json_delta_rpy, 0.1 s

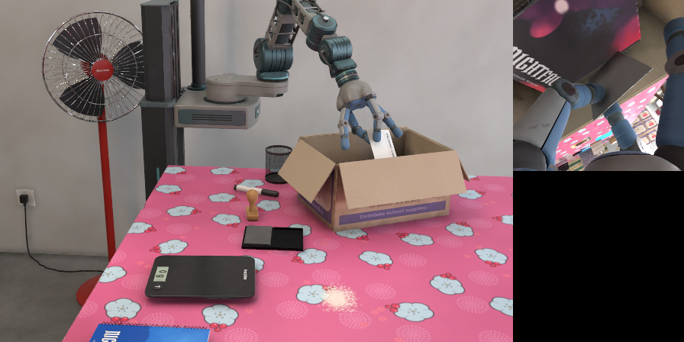R 506 -550 197, 39 -47 -79, 50 -61 61, 0, tips 0 -3 156, 97 0 156, 0 13 157, -97 0 156. Camera 295 -2091 658, -6 94 -34, 100 6 1

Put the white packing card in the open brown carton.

{"arm": {"position": {"x": 0.0, "y": -0.4, "z": -1.8}, "rotation": {"roll": 1.2, "pitch": 1.1, "yaw": 0.0}, "grip": 0.02, "thumb": {"thumb_x": 0.0, "thumb_y": -2.4, "thumb_z": 0.3}, "middle": {"middle_x": 0.0, "middle_y": 2.5, "middle_z": 0.3}}}
